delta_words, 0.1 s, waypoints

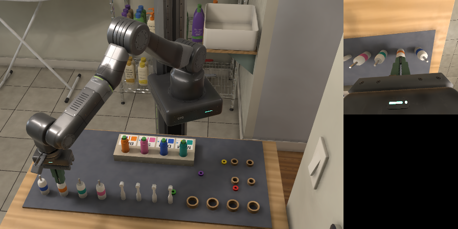R -366 944 779, 1 100 0, -99 1 10, 4. Base. Camera 1026, 0 65 76, 100 0 0

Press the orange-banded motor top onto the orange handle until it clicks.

R right 10 up 60 away 10 ccw 1 close 4 B500500500
